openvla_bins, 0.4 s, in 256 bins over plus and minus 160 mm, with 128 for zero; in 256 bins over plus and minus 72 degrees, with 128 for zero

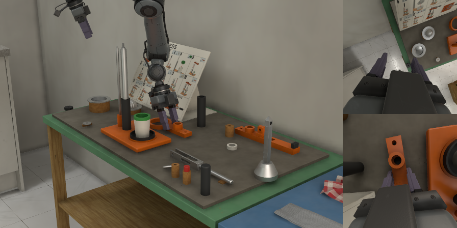R -2 43 1882, 26 97 4, -76 23 -62, 38. L -363 -352 2165, 35 87 35, 12 33 -94, 68. Base. Camera 1467, -1 -94 -33

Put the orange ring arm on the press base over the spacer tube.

127 73 109 128 128 128 0 128 128 128 128 128 128 183 128 128 128
